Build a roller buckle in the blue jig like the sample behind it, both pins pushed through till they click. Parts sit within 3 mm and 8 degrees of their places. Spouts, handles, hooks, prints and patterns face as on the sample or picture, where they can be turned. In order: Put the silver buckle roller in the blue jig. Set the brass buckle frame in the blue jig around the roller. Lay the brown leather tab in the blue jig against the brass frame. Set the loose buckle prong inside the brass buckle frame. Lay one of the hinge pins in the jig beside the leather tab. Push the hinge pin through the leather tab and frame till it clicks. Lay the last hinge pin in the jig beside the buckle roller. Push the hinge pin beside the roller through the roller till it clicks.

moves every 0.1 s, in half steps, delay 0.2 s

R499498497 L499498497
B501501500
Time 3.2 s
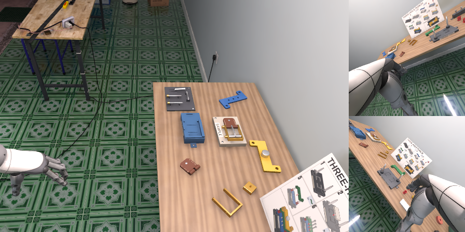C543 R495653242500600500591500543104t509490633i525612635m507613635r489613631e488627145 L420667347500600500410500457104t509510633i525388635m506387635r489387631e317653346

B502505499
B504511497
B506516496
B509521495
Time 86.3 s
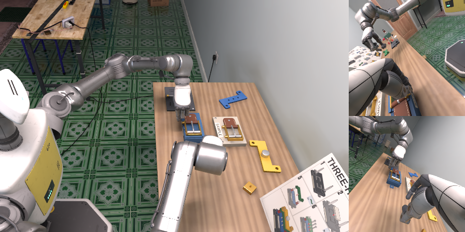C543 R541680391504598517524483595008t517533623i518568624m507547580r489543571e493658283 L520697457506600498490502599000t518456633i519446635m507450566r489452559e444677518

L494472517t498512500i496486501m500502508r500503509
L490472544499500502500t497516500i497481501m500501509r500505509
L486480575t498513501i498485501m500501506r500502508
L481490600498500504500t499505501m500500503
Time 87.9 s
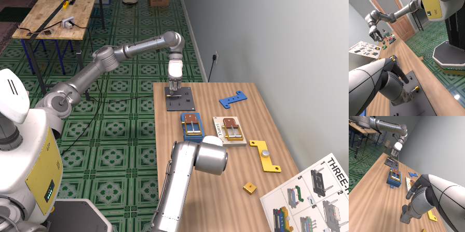C543 R541680391504598517524483595008t517533623i518568624m507547580r489543571e493658283 L511700509501600496491504599014t515470634i516426636m507453580r489457571e429672525

hold
hold
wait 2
L491504496
L482510496
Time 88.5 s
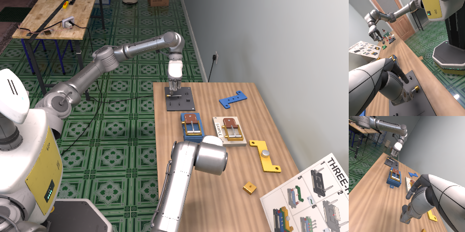C543 R541680391504598517524483595008t517533623i518568624m507547580r489543571e493658283 L510700509500600497491503600013t515469634i516426636m507453580r489457571e429672525

L479518497
L482522496
L488524497
L495518497
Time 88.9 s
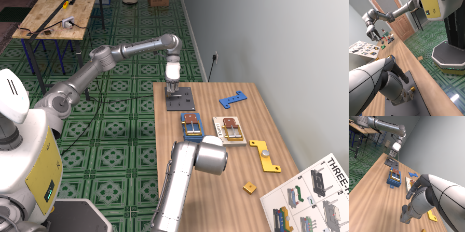C543 R541680391504598517524483595008t517533623i518568624m507547580r489543571e493658283 L507703508500600497491503600013t515469634i516426636m507453580r489457571e426672526

L499508497
hold
hold
hold
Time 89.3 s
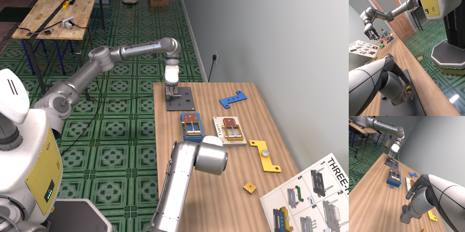C543 R541680391504598517524483595008t517533623i518568624m507547580r489543571e493658283 L507707508500600497491503600013t515469634i516426636m507453580r489457571e424674526

Lt500498500i500503500
Lt500497500i500505500
hold
Lt501497500i501505500
Li501505500
Lt500497500i500505500
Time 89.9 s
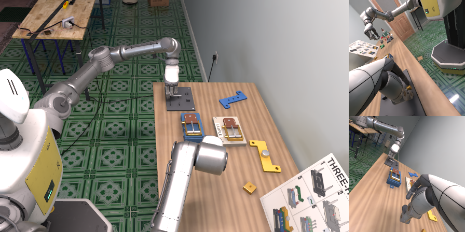C543 R541680391504598517524483595008t517533623i518568624m507547580r489543571e493658283 L507707508500600497491503600008t516466634i517431636m507453580r489457571e424674526

Lt500497500i500505500
Li500505500
Lt500502500i501506499
Lt500498499i501505498m500500499
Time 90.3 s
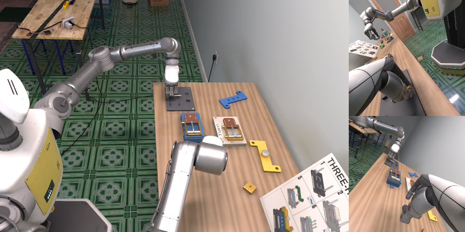C543 R541680391504598517524483595008t517533623i518568624m507547580r489543571e493658283 L507707508500600497491503600002t516463634i517436637m507453580r489457571e424674526

Lt501492498i501508497m500500497r500499498
Lt502488497i501509497m500500496r500500497
Lr500500497
Li502510496m500500497r500500497
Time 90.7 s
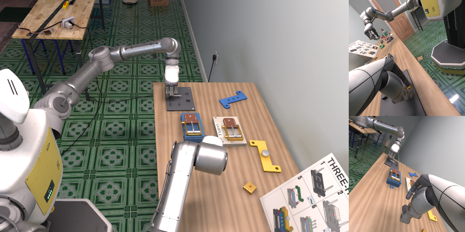C543 R541680391504598517524483595008t517533623i518568624m507547580r489543571e493658283 L507707508500600497491503600002t516464634i517439636m507453578r489456570e424674526

L498494499i502511496m500500497r500500497
L498490499t501490497m500500497r500500497
L496482498t501491497m500500497r500499497
L496474498
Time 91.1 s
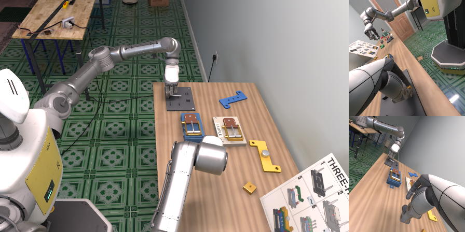C543 R541680391504598517524483595008t517533623i518568624m507547580r489543571e493658283 L507706508500600497491503600001t516463634i518439636m507452574r489456566e424674526

Re501502503 L497470496t501490497m500500497r500499497e508488497
L499472497e511488496
L498480499t501490497m500500497r500499498
hold
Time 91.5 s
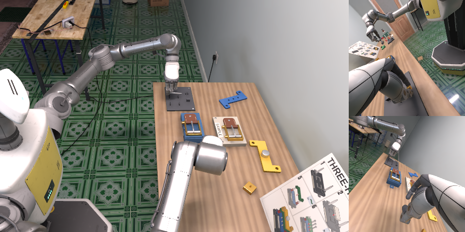C543 R541680391504598517524483595008t517533623i518568624m507547580r489543571e493658283 L507702508501600497491503600001t516463634i518439636m507452571r489455562e424672526

L499494497t501490497m500499498r500499499
hold
hold
L497488496
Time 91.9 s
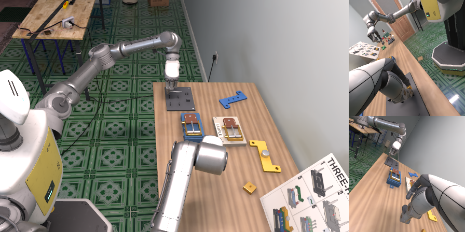C543 R541680391504598517524483595008t517533623i518568624m507547580r489543571e493658284 L507700508500600497491503600002t516463634i518439636m507452568r489454561e425670526

L496476494
L497460479
L498454457
L500466425
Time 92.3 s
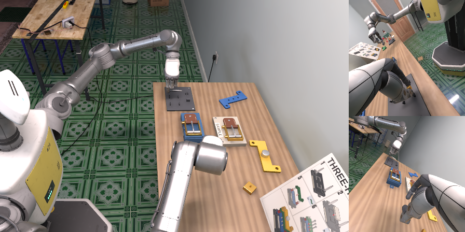C543 R541680391504598517524483595008t517533623i518568624m507547580r489543571e493658284 L507697507500600497491503600002t516463634i518439636m507451568r489454560e425670526

L500484398501500498500
L501494387
L500496385499500497500e516506494
L500498385
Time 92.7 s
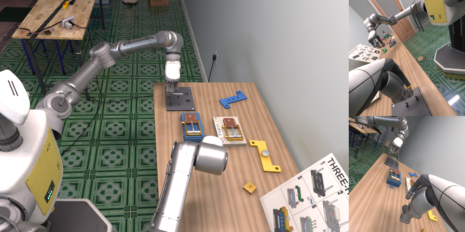C543 R541680391504599517524483595008t517533623i518568624m507547580r489543571e493658284 L507691490501600498491502600002t516463634i518439636m507451568r489454560e426668525

L500498385
L501500383
L500500385497498496500
L501506392
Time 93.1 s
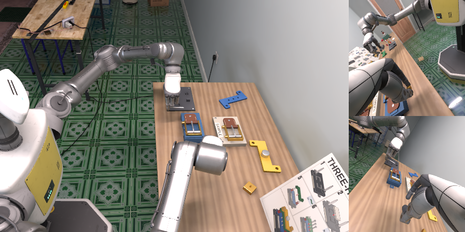C543 R541680391504599517524483595008t517533623i518568624m507547580r489543571e493658283 L508691465501600498491502600002t516463634i518439636m507451568r489454560e432670524

L500518402499500497500
L500536431
L499548460e512524493
L498544481
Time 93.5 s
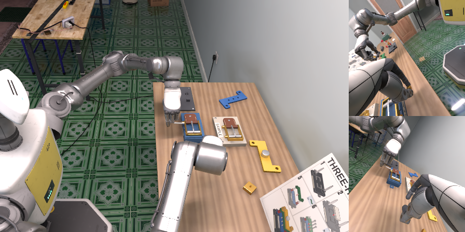C543 R541680391504598517524483595008t517533623i518568624m507547580r489543571e493658284 L508694444503600499490502600002t516463634i518439636m507451568r489454560e442674519

L496528494
L496514498
hold
hold
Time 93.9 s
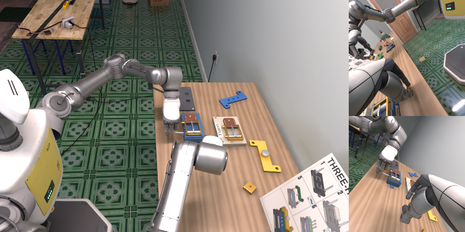C543 R541680391504598517524483595008t517533623i518568624m507547580r489543571e493658284 L508702440503600498490502600002t516463634i518439636m507451568r489454560e443678519

Lt502489497i501509497
hold
hold
hold
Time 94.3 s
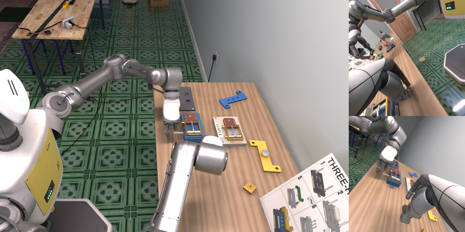C543 R541680391504598517524483595008t517533623i518568624m507547580r489543571e493658284 L508703440503600498490503600002t516463634i517439636m507451568r489454560e442678519

L503498499500498496500
L505496498501496494500
L505496498
L505498498501500498500
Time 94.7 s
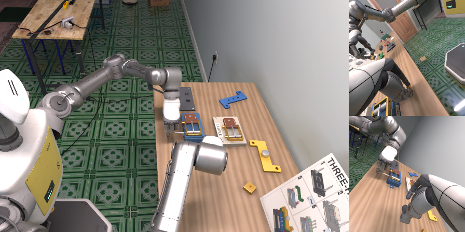C543 R541680391504598517524483595008t517533623i518568624m507547580r489543571e493658284 L509703441505600498489503599001t516463634i517439636m507451568r489454560e442678519

L507498499
L509498500
L513498500
L516498499
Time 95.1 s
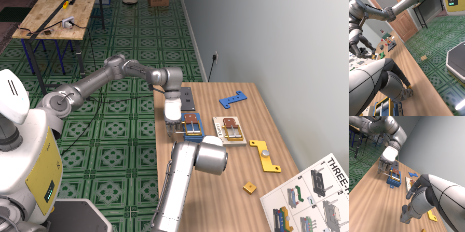C543 R541680391504598517524483595008t517533623i518568624m507547580r489543571e493658284 L511702441506600498489502599001t516463634i517439636m507451568r489454560e443678518

L518498500
L518498500
L518498500
L520498501
